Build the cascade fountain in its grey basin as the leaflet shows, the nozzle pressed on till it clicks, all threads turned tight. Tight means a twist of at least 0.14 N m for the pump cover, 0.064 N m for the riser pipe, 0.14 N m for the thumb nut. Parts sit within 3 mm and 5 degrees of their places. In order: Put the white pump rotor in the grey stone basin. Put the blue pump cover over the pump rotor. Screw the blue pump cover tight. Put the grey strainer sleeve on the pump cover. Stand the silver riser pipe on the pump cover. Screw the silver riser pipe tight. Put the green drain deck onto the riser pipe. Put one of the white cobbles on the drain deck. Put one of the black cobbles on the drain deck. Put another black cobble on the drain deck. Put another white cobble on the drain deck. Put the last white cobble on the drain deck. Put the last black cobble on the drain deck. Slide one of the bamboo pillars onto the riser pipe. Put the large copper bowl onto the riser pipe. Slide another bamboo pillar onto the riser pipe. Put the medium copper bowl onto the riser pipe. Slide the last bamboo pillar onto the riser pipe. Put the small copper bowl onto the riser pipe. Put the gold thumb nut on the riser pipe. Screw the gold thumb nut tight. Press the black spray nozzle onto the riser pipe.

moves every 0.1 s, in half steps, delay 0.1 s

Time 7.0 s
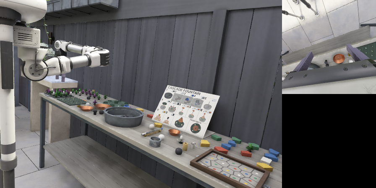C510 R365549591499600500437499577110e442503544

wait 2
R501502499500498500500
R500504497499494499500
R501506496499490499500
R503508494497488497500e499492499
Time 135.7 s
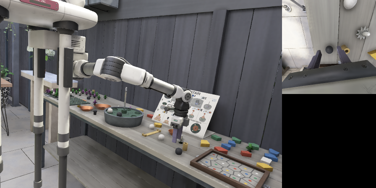C510 R555595485499600500555500583052e471512457

R513522490
hold
R500500500
hold
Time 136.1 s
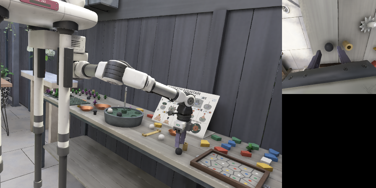C510 R557599483499600500558501581052e474515459

hold
hold
R501512499
R500524497
R500534497
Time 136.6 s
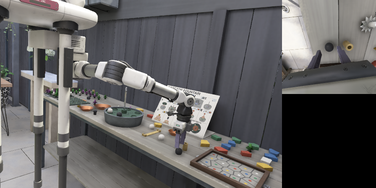C510 R557600482499600500558500581052e473516459

R500534497
R500532500
R500526500
R500516500
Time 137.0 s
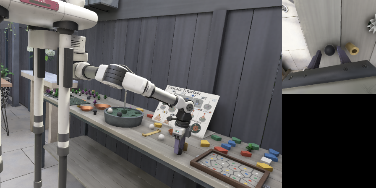C510 R557607482499600500558501581052e474520459

hold
hold
R500500500500502500460
R500500500500502500460
R500500500500500500460
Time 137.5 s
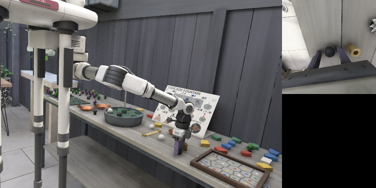C510 R557608482499600500559500581052e474521460

hold
R500500500500500500460
R500500500500500500465
hold
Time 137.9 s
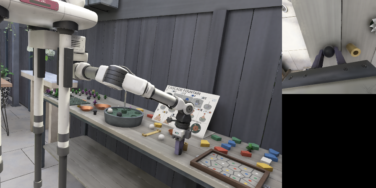C510 R557608482500600500559500581034e474521460

hold
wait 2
R497476506500502500500
R493454518500508500500
R480446545500522500500
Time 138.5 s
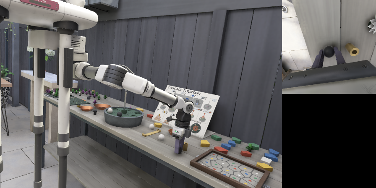C510 R557606483500600500560501580034e474520459

R465456573500534500500
R457470590500540500500
R455480594501544501500
R457486596501546501500
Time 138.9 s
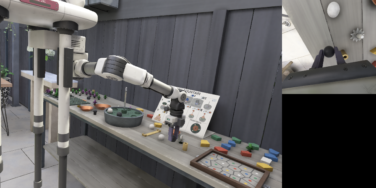C510 R550597498500600499577500564034e473511459

R457486596501546501500
R454486596501544501500
R454486596501544501500
R455486594500546500500
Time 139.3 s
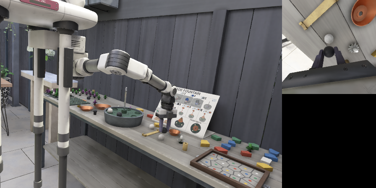C510 R540594518500600500593500535034e475505463

R457486596500546500500
R457486596501544501500
R457486596501544501500
R455484594500546500500
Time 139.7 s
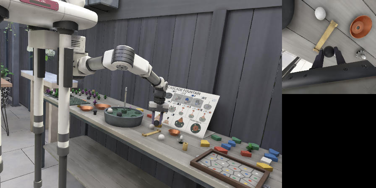C510 R532592535500600500600500508034e479500470

R454484596500546500500
R454486596501546501500
R457486596501544501500e529504550
R457486596500544500500e532518550
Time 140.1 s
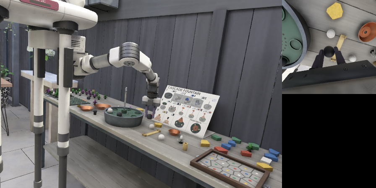C510 R522588558500600500596500471034e485495481

R455486594500546500500e530512557
R455486594500546500500
R455486594501544501500
R457488596501544501500
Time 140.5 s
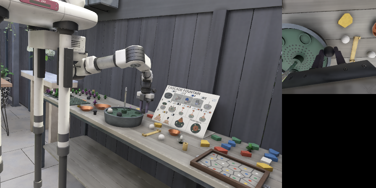C510 R512586578500600500582500442034e491497493

R459494590500542500500
R470510566500532500500
R481520541500520500500
R490516518500510500500
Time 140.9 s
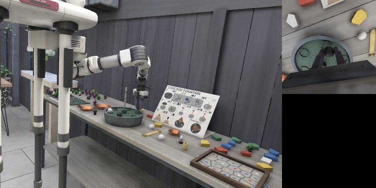C510 R505586594500600500564500423034e495495508

R497506506
hold
hold
hold
R501512501
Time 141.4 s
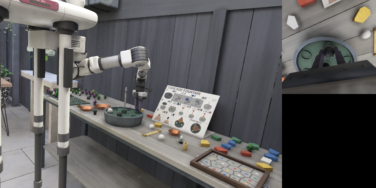C510 R504588595500600500562500421034e496496511

R500524503
R499528501
R500524500
hold
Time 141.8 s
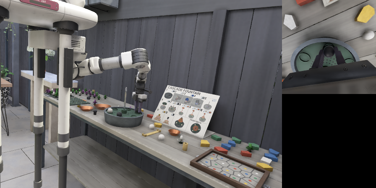C510 R504592596500600500562500422034e497498512

R500504500
hold
hold
R500500500500500500510
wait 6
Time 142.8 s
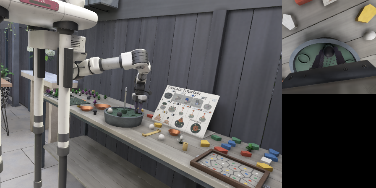C510 R504593596500600500562500422034e497499512

hold
hold
hold
R503480497500502500500
R509460489500506500500
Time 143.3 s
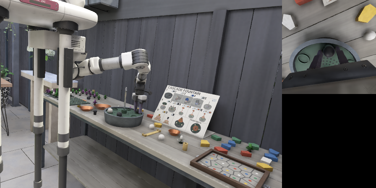C510 R504593596500600500562500422044e497499512

R526456466500514500500
R543470441500526500500
R559486423500534500500
R563500419501536501508
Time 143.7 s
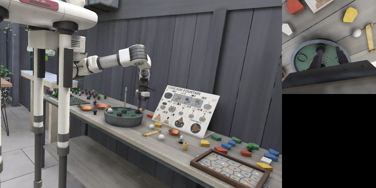C510 R509586589500600500554500416044e494495506

R563512419500536500500
R560520421500536500500
R552536430500534500500
R543552444500530500500
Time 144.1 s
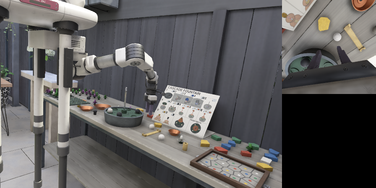C510 R522587572500600500530500405052e491495494

R527556465500520500500
R511546483499510499500
R504526496
R500508500
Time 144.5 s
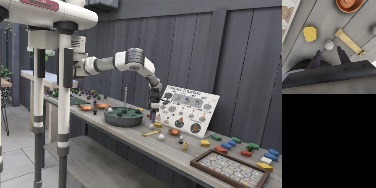C510 R528598564500600500514500401052e491500490

R500500500500500500500
hold
hold
R503512500
R507524499
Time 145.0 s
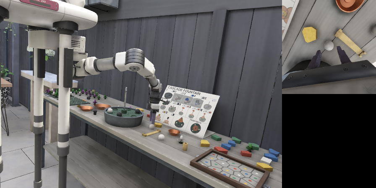C510 R528599564500600500514500401052e492501491

R507532499
R504532499
R503530500
R500526500
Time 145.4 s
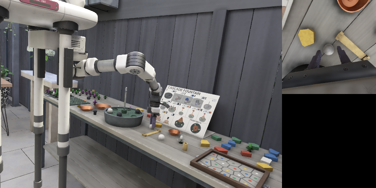C510 R530605564500600500514500401052e493504491

R500516500
R500506500
hold
R500500500500500500460
R500500500500500500460
